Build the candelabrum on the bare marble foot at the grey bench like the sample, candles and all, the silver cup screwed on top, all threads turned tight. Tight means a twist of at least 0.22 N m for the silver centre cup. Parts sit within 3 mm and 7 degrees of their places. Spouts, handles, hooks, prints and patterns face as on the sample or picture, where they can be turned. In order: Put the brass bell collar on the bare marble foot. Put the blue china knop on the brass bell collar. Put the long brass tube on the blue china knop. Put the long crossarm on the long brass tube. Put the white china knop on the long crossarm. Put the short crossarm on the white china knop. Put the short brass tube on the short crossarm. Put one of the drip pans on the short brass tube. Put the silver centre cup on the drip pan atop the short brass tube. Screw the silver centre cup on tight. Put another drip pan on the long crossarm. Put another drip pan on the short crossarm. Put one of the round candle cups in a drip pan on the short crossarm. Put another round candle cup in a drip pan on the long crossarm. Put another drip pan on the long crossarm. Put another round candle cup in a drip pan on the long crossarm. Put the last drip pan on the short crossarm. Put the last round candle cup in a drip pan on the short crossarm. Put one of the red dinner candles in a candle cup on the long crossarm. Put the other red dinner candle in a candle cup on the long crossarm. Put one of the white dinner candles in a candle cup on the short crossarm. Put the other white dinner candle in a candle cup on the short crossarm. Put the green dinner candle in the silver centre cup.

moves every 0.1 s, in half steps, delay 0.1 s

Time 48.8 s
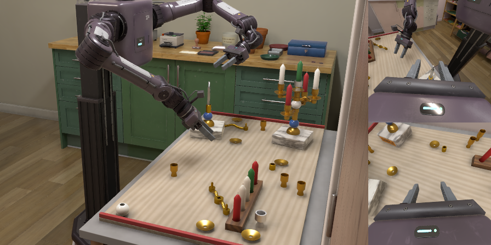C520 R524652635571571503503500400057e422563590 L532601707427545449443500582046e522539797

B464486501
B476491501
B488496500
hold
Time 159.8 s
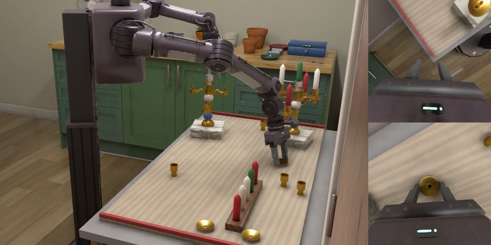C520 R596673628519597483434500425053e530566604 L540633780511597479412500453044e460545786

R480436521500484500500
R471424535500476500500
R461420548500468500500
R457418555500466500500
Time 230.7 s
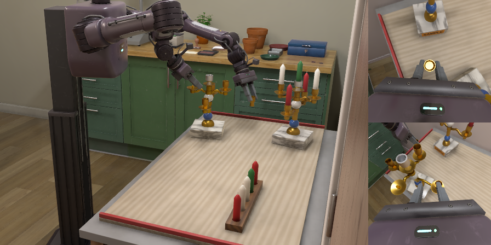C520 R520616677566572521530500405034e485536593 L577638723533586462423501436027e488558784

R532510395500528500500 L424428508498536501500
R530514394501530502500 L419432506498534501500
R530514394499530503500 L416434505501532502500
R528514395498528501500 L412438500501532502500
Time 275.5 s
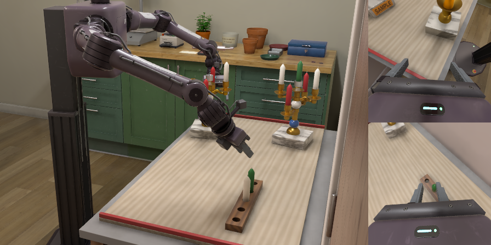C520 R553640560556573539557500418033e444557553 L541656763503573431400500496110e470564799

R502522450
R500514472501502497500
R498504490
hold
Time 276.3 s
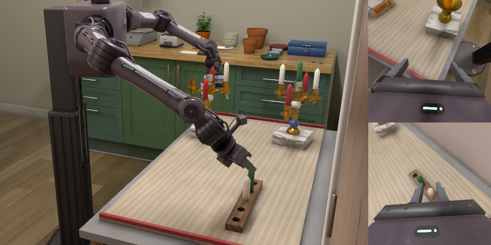C520 R553645551559571539555500416033e447560554 L541655763503573431400500496110e470564799

R498502501
R498510501
R498524501
R498536501
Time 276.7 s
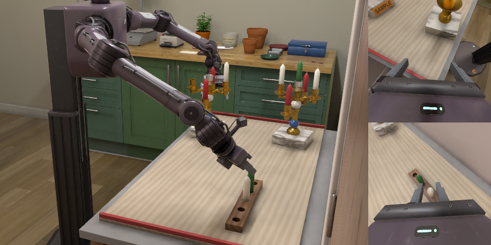C520 R553649551559571539555500416033e448562555 L541655763503573431400500496110e470564799

R498546501
R498548501
R497540499
R497526499
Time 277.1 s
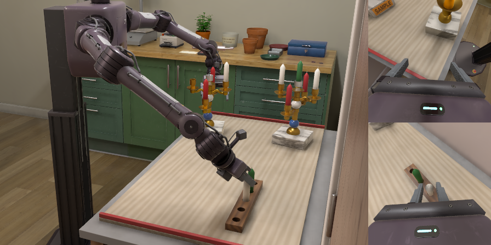C520 R553659550559571539555500416033e451567557 L541656763503573431400500496110e470564799

R496512501
hold
R498498501
hold
R498498501500500500479
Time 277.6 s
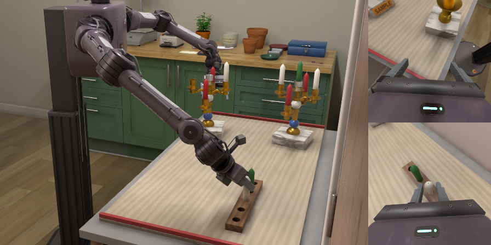C520 R553660550559571539555500416033e452569558 L541655763503573431400500496110e470564799

hold
hold
hold
hold
hold
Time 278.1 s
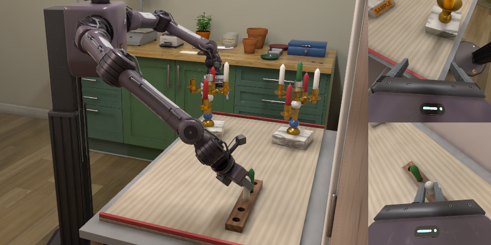C520 R553660550559571539555500416020e452568558 L541656763503573431400500496110e470564799

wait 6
R498496505
hold
R499498503
hold
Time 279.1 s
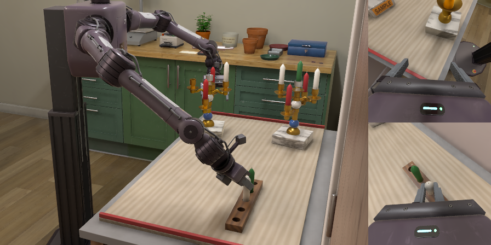C520 R553660551559571539555500416020e452568558 L541656763503573431400500496110e470564799

hold
R498486501
R496474501
R496462501
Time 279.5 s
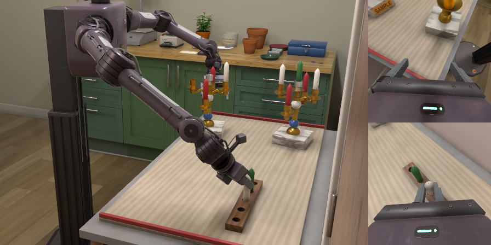C520 R553657551559571538555500416020e451567557 L541656763503573431400500496110e470564799

R497450503500496500500
R496432512500492500500
R495418521500488500500
R492408535500484500500e488454492
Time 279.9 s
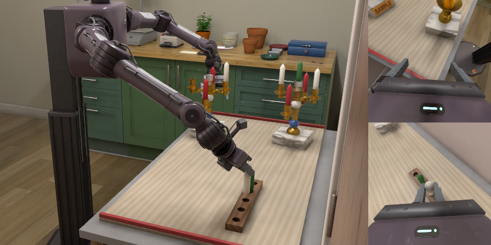C520 R553643553557571541559500419020e447559555 L541655763503573431400500496110e470564799

R490404547500482500500e488452496
R487406554500484500500e482462492
R485410560502484499500e484474498
R482414563500484500500e483480496
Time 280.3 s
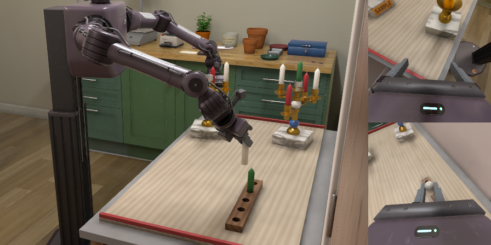C520 R551623565552571548568500427020e441551553 L541655763503573431400500496110e470564799

R479418566500484500500
R476422571501484502500
R475422574501484502500
R472428577500486500500
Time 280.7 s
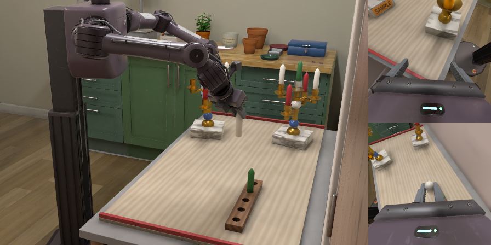C520 R546606580546571554576500436020e437547552 L541655763503573431400500496110e470564799

R469434581502488499500
R466440584502488499500
R464446585500488500500
R463452587500490500500
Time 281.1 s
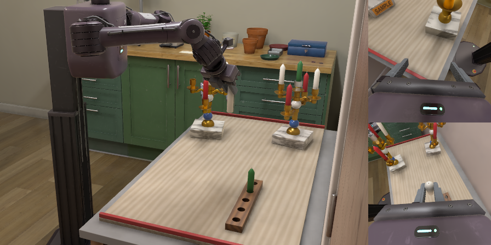C520 R540593598541571558582499443020e434546551 L541656763503573431400500496110e470564799

R460458591500490500500
R459466593501490502500
R460472595501492502500e507482502
R460480597502492499500
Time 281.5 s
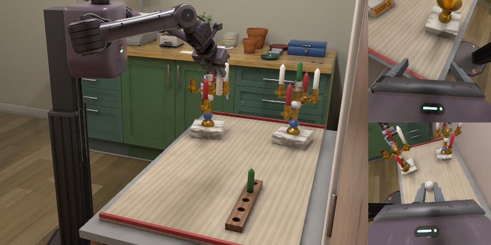C520 R531585619536571560585500448020e434544552 L541656763503573431400500496110e470564799

R459486599502492499500
R461492599500494500500
R464496600500496500500
R466500601502496499500
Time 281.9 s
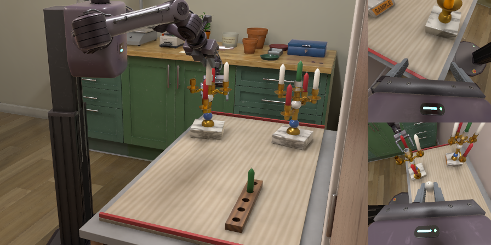C520 R524583642534571561588500452020e439541553 L541656763503573431400500496110e470564799

R468502600502496499500e547474522
R470506600e555468530
R473506601500498500500
R474510600
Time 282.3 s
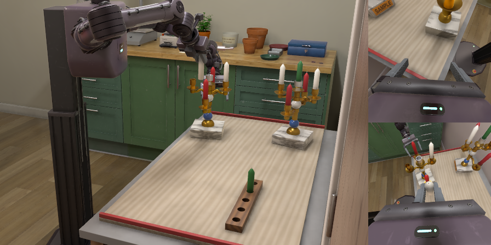C520 R518585664532571562589500454020e451535559 L541656763503573431400500496110e470564799

R477510601
R479512600502498499500e574472564
R483512601
R485516600
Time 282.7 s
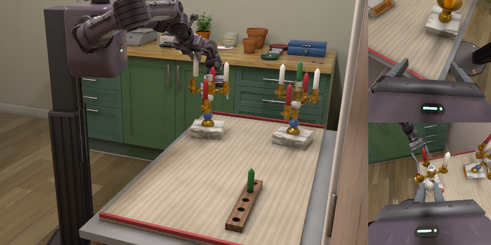C520 R514588687532571563589500455020e467528573 L541656763503573431400500496110e470564799

R487518599
R491518587
R491518572e542494576
R494518545
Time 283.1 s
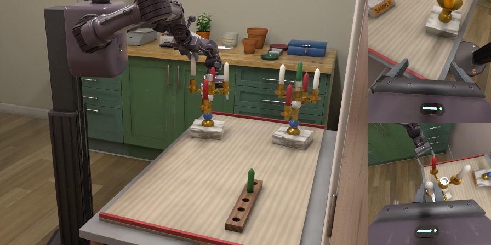C520 R512592708532571563589500455020e480527591 L541656763503572431400500496110e470564799

R497516520
R498508505
hold
hold
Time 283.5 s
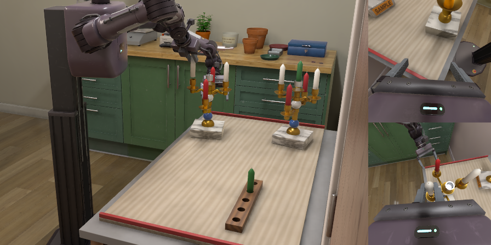C520 R512595711532571563589500455020e482527594 L541656763503573431400500496110e470564799

hold
hold
hold
R499498496
R498498494
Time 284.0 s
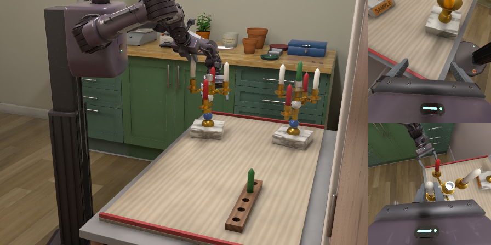C520 R512595711532571563589500455020e482527594 L541656763503572431400500496110e470564799

hold
hold
hold
R497506497
R499512496
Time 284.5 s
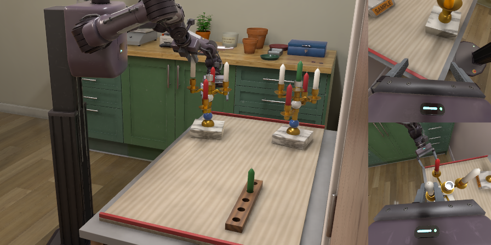C520 R512595710532571563589500455020e482528594 L541656763503572431400500496110e470564799

R499518496
R499522496
R497526497
R497524497
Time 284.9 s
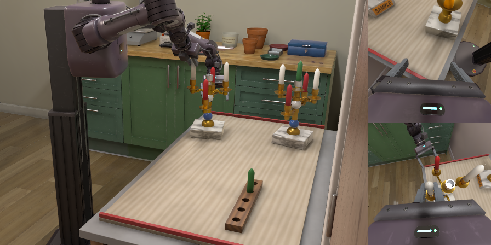C520 R512600710532570563589500455020e483530594 L541655763503573431400500496110e470564799

R497526497498500501500
R497526499
hold
hold
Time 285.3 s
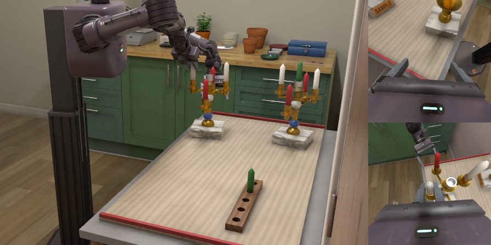C520 R512603710532571563589500455020e484532594 L541656763503573431400500496110e470564799

R497504499
R497500499
hold
hold
R497500497500500500513
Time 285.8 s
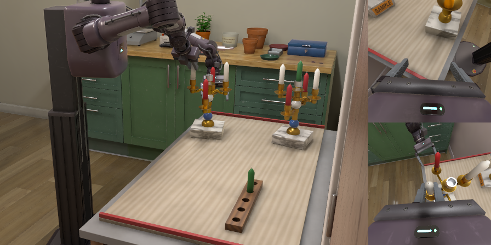C520 R512603710532571563589500455020e484532595 L541656763503572431400500496110e470564799

hold
hold
hold
hold
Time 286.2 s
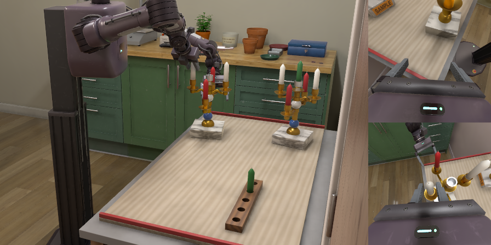C520 R512603710532571563589500455033e484532594 L541656763503572431400500496110e470564799

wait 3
R494492490
R488486479
R480478465
R479474452
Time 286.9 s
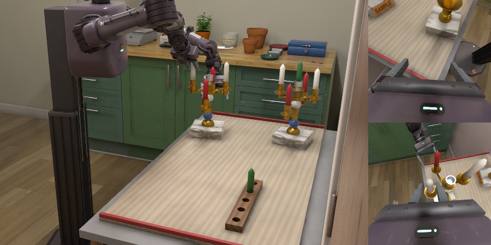C520 R510600706532571563589500455033e481531590 L541656763503572431400500496110e470564799

R489476433e458490441
R503482419
R518492409
R530502405500502500500
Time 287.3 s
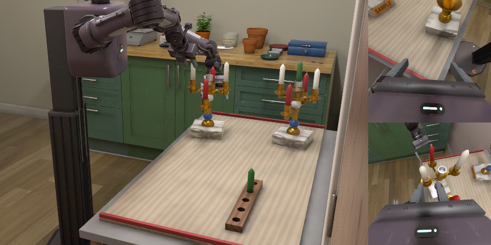C520 R511597689532571563589500455033e470531574 L541656763503572431400500496110e470564799

R535508403
R538510404
R538514406498502501500
R539516408498504501500e455518466
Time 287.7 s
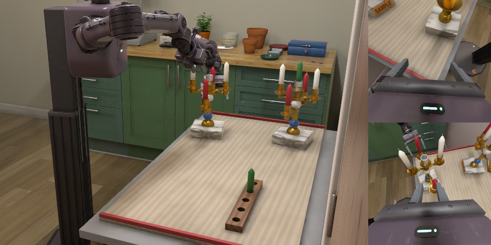C520 R519599668533571562589500453033e457538562 L541656763503573431400500496110e470564799

R541520407e459518471
R541520407500504500500e466520479
R540522405500504500500e469518482
R539524408500504500500
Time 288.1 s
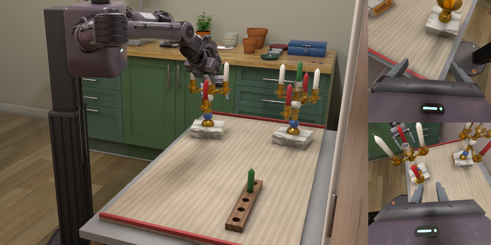C520 R529604648534571561587500451033e448542556 L541656763503572431400500496110e470564799

R539526408500504500500
R537526408499504498500
R537528406499506498500
R537530406500506500500
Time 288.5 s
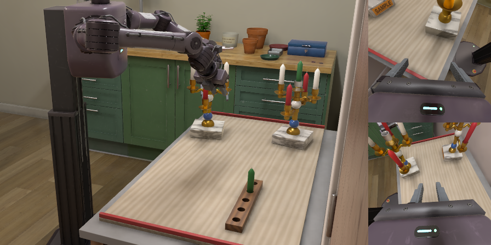C520 R537610627536571560586500448033e443546554 L541656763503573431400500496110e470564799

R535532409500506500500
R534532410500506500500e510498505
R532534410500506500500e515498505
R534534410499508498500
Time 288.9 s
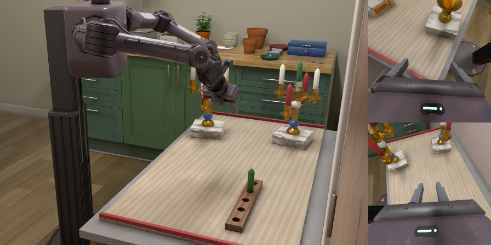C520 R546618605539571559583500444033e444547554 L541655763503573431400500496110e470564799

R529540409500508500500
R527540410500508500500
R527542410499508498500
R526544413499508498500
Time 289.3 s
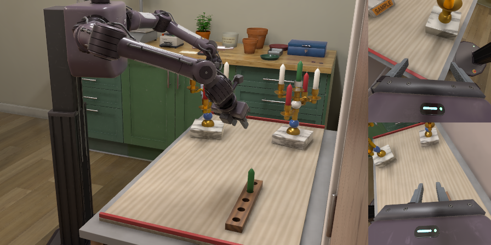C520 R552627587542571557580500440033e448550555 L541656763503573431400500496110e470564799

R524548413500508500500
R522550419500508500500
R519552433499508498500
R515550449499508498500
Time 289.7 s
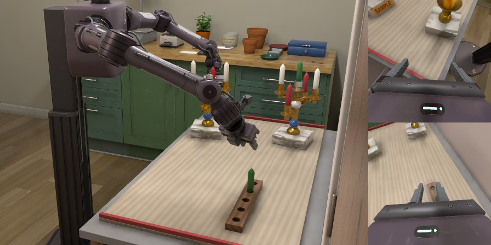C520 R557638570545571554577500436033e455556558 L541656763503573431400500496110e470564799

R507538469500506500500
R501524487500504500500
R497510499
R496502501
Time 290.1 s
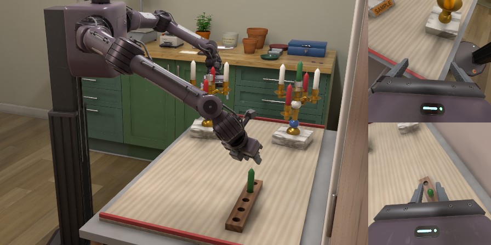C520 R559645565547571553575500434033e458560560 L541656763503573431400500496110e470564799

hold
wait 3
R499498503
hold
hold
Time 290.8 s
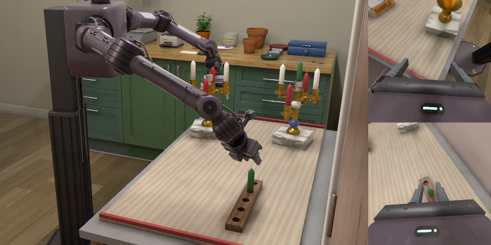C520 R559645566547571553575500433033e458560560 L541656763503573431400500496110e470564799

hold
R496506501
R496516500
R497530499
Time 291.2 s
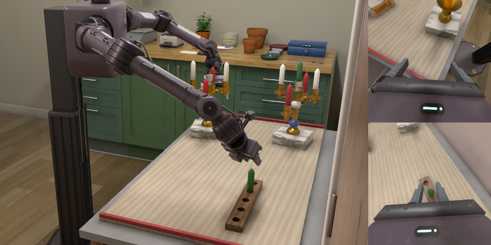C520 R559646566547571553575500433033e459561560 L541656763503573431400500496110e470564799

R497542499
R498548501
R498546501
R496534501
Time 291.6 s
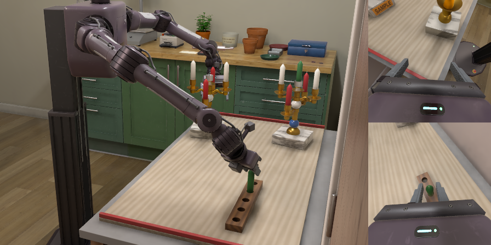C520 R559658565547571553575500434033e462568564 L541656763503573431400500496110e470564799

R496520500
hold
hold
R496498501500500500479
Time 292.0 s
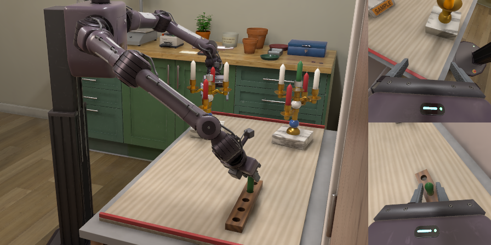C520 R559659565547571553575500434033e462570564 L541656763503573431400500496110e470564799

hold
hold
hold
hold
R497498499
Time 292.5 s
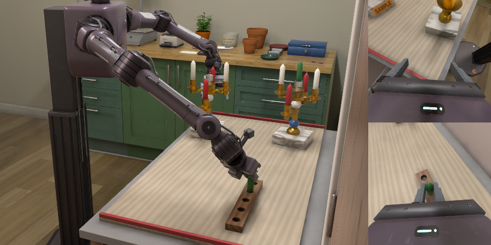C520 R559660565547571553575500434020e462570564 L541656763503573431400500496110e470564799

hold
hold
hold
R496486501
R496474501
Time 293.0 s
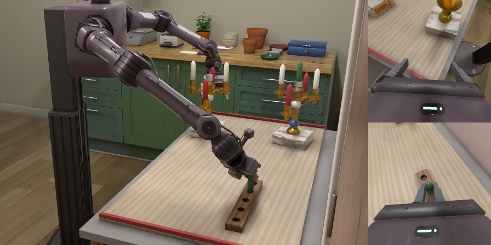C520 R559659565547571553575500434020e462570564 L541656763503573431400500496110e470564799

R498460501
R498452505
R496438517500498500500
R495426536500496500500
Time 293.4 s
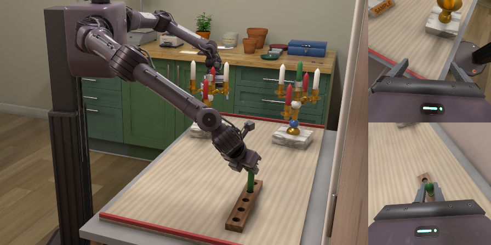C520 R558648567547570553575500434020e459562561 L541656763503573431400500496110e470564799

R493428559500496500500
R490436579500494500500
R488444591500494500500
R488448595500494500500
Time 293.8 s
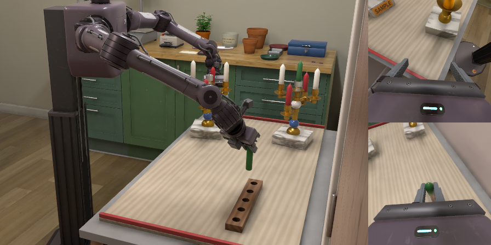C520 R557636580545571554577500436020e453554557 L541655763503573431400500496110e470564799

R486450596
R485450594500496500500
R482450593500494500500e504480505
R480450593e503478503
